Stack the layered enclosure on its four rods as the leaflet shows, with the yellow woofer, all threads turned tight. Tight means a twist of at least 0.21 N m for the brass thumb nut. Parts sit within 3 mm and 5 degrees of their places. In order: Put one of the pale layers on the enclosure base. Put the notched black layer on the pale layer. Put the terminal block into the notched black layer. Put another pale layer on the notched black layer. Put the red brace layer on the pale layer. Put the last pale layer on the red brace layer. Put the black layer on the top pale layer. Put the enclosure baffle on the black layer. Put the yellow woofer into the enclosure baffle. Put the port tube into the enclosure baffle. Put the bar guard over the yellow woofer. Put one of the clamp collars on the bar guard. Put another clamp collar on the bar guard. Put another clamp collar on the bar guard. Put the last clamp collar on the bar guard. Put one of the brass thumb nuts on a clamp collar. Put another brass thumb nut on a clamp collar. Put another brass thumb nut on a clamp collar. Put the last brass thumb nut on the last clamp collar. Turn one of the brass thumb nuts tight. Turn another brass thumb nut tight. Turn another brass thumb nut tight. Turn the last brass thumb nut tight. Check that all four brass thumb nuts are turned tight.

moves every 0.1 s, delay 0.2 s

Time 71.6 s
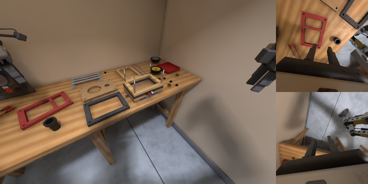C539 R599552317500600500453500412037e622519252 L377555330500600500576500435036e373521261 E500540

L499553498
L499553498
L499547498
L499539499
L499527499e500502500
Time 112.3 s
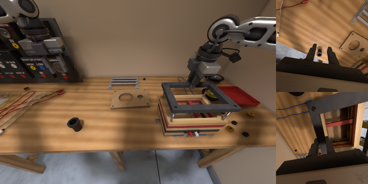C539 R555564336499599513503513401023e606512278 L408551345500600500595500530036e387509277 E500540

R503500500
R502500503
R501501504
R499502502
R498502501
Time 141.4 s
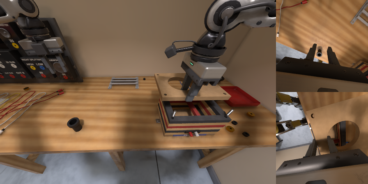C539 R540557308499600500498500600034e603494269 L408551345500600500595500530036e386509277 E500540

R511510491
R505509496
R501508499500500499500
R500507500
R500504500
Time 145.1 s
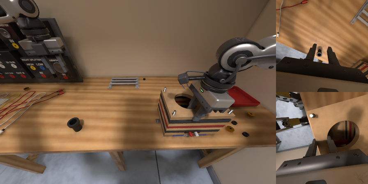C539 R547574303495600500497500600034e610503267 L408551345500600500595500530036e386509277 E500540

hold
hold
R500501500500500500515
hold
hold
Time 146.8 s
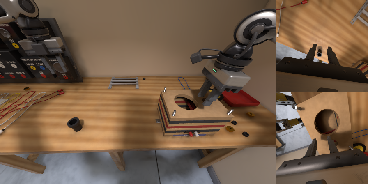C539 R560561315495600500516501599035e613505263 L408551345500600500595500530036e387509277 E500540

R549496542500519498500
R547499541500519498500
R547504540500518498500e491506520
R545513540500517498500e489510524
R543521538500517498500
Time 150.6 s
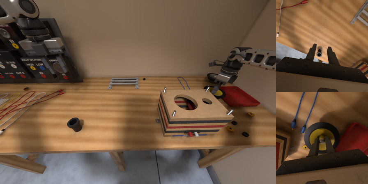C539 R611585358500600500576500565022e601521286 L408552345500600500595500530036e386509277 E500540

R480445488500491500500e502472487
R470450482500487500500e505473483
R461456476500483500500e507476481
R455462473500480500500
R450472470500478500500
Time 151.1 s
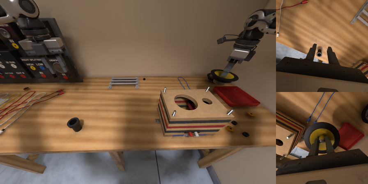C539 R600556351500600501564499577022e604507278 L408551345500600500595500530036e386509277 E500540

R446481468499476500500
R444488466499475501500
R442492465500474501500
R442495465500474501500e496490498
R444496467499475500500e491488502
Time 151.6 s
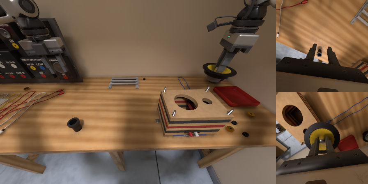C539 R572544334500600500525499597022e606501271 L408551345500600500595500530036e386509277 E500540

R453499472499479500500e490491505
R464503479500484501500e492495505
R478507488500490501500
R489509494500495501500
R495508498
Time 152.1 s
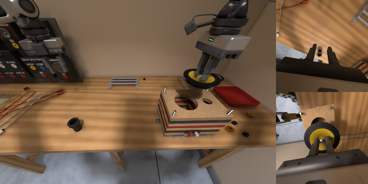C539 R548544319501600501487499599022e602497273 L408551345500600500595500530036e387509277 E500540

R498505500
hold
R500500500
hold
hold
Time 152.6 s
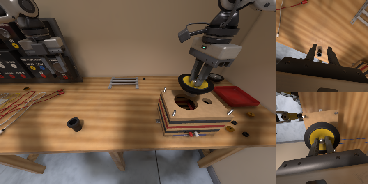C539 R546548319500600501484499599022e603498273 L408551345500600500595500530036e387509277 E500540

R500502500
R500508500
R500516499
R500523499
R500527499
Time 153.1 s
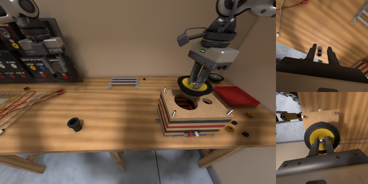C539 R546552319500600501484499599022e603500274 L408551345500600500595500530036e387509277 E500540

R500526500
R500521500
R500515499
R500511499
R500508500
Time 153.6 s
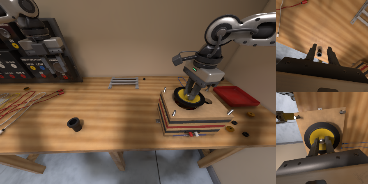C539 R546566318500600501484499599022e605505276 L408551345500600500595500530036e386509277 E500540

R500505500
R500503500
hold
hold
hold
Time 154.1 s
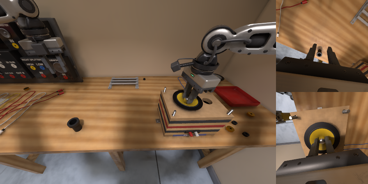C539 R547569319500600501484499599022e605506276 L408551345500600500595500530036e386509277 E500540

R500501500
R500503500
R500505499
R500504499
R500502500
hold
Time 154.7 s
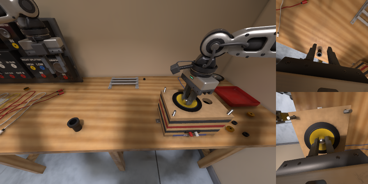C539 R546571318500600501484499599022e605507277 L408551345500600500595500530036e387509277 E500540

hold
R500501500500500500515
Re499496499
hold
hold
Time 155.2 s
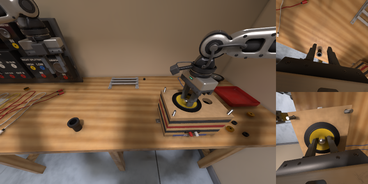C539 R546572319500600500484500599036e605506277 L408551345500600500595500530036e387509277 E500540

hold
hold
R500495502 L503504494500502500525
R501489505 L506509485500504500500
R503480514500499500500 L511515472500508500500
R505473524500498500500 L516521461500512500500
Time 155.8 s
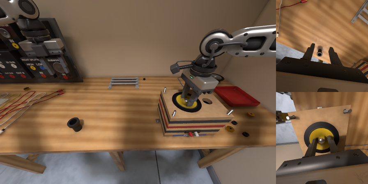C539 R547569319500600500484500599037e604505277 L409553342500600500596500527061e384510275 E500540

R507472536500497500500 L519526454500514500500
R509475545501497500500 L520529452500514500500e481513473
R510479547501497499500 L519530454499513499500
R509482544500497499500 L517529459499512499500
R507487534500497500500 L513529469499509500500
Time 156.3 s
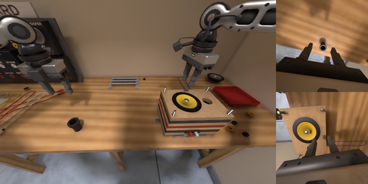C539 R551556339500600500480500598037e596503283 L419567318499600501600501503061e374517262 E500540

R504492521 L509527479499506500500
R502496510 L505520489499504500500
R501499503 L502513496
L500506499
hold
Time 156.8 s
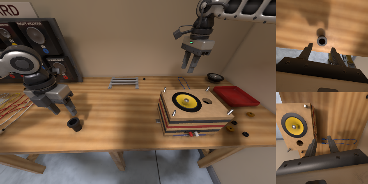C539 R553551350500600500477500597037e590503288 L423580308499600500600501492061e372522258 E500540

L500500500
hold
L500501500
L500504500
L500510500
L500517500
L500523500
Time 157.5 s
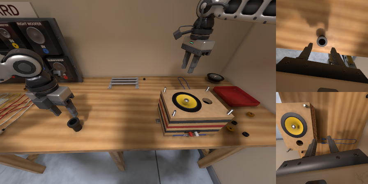C539 R553551350500600500477500597037e590503288 L423581308499600500600501492061e372523258 E500540

L500524500
L500522500e500503502
L500516500e499501500
L500510500e500502501
L500505500e500502501
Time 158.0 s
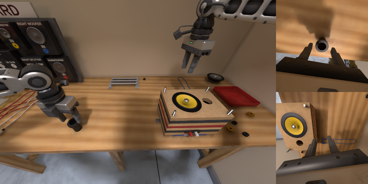C539 R553551350500600500477500597037e590503288 L423593308499600499600500492061e372526260 E500540

Le500498500
hold
L500499500500500499460
L500500500500500500460
L500500500500500500460
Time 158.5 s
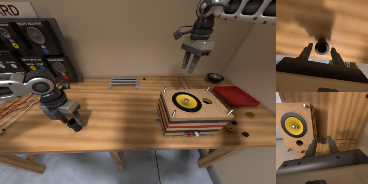C539 R553552350500600500477500597037e590503288 L423595308500600500600500492061e372525260 E500540

L500500500500500500490
L500500500500500500490
L500500500500500500490
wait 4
L507495503
L516487507500501500500
L530477513500502500500
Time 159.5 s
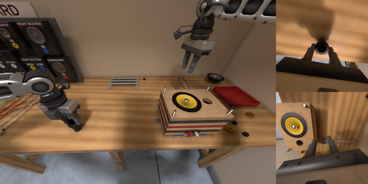C539 R553551350500600500477500597037e590503288 L424595308500600500600500492044e372525261 E500540

L541468517500502500500
L547463519500502500500
L550461520500503500500
L550461521500503500500e540473534
L550462521500503499500e542474529
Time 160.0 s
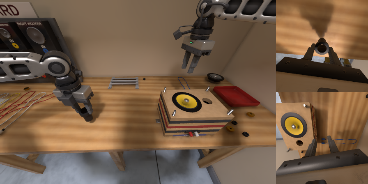C539 R553551350500600500477500597037e590503288 L443579316500600500599500489044e386515279 E500540

L550461521501503499500
L550461520501503500500
L550461520
L550462521500502500500
L548463520500503499500e554484511
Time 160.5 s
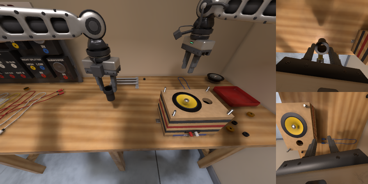C539 R553551350500600500477500597037e590503288 L471557328500600500599500483044e412503293 E500540

L544466518501503499500
L533474514501502500500
L521484509
L510492505
hold
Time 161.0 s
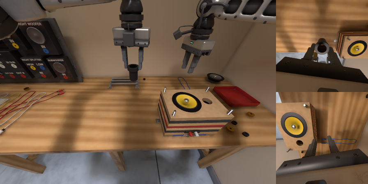C539 R553551350500600500477500597037e590503288 L493540337499600499598500479044e436497297 E500540

hold
hold
B504500500
B513500500
B520500500
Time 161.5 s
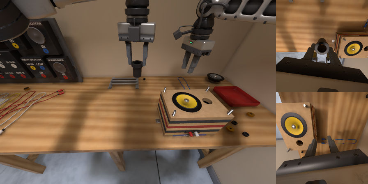C539 R553551350500600500477500597037e590503289 L495539337500600500598500479044e437497297 E500540

B518500500
B509500498
B501500491
B498500479
L501500500 B499500466
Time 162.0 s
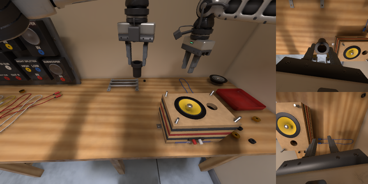C539 R553552350500600500477500597037e591503287 L495539337500600499598500479044e438497297 E500540

B500500455
R501500500 B500500445
R501500499 L501500499500501500500 B500500437
R501500499 B500500431
R501500500 L501500500 B500500427
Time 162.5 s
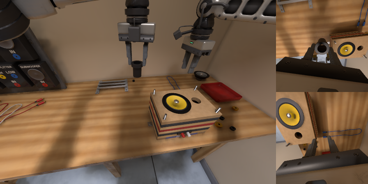C539 R553551350500600500477500597037e590503288 L495539338500600500598500479044e437497297 E500540

B500500425
B500500425
R500500499 B500500427
B500500432
B500500439
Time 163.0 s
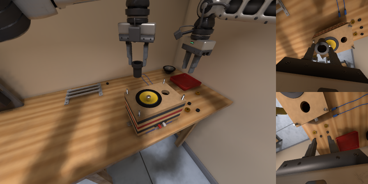C539 R553551350500600500477500597037e590503288 L495539337500600500598500478044e437497297 E500540

B500500447
B500500456
R499500501 B500500467
L499500500 B500500480
R498500500 B500500492
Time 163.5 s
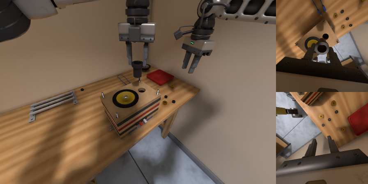C539 R553551349500600500477500597037e591503287 L495539337500600500598500479044e438497298 E500540

R498500500 L498500501
hold
L500500500500499500500
hold
hold
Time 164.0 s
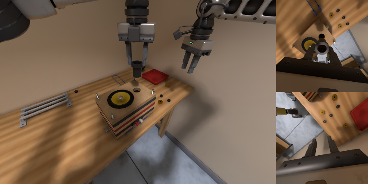C539 R553551350500600500477500597037e590503288 L495539338500600500598500479044e437497297 E500540

hold
L500501500
L500503500
L499508499
L497513499500499500500
L498514499
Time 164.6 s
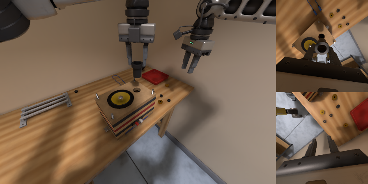C539 R553552350500600500477500597037e590503288 L495540338500600500598500479044e436498297 E500540

L499512499
L500508500
L500504500
L500502500
hold
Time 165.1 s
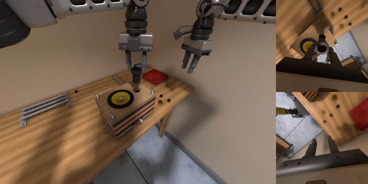C539 R553552350500600500477500597037e590503288 L494546337500600500598500480044e434500298 E500540

hold
hold
L500503500
L500508500
L500515501
L500520501
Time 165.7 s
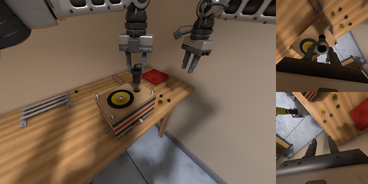C539 R553552350500600500477500597037e590503288 L494547337500600500598500480044e434500298 E500540

L500521501
L500519500e498505502
L500515500
L500511500
L500507501
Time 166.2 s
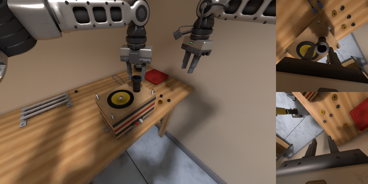C539 R553552350500600500477500597037e590503288 L494558337500600500598500480044e433505300 E500540

L500506500
hold
L500506500
hold
hold
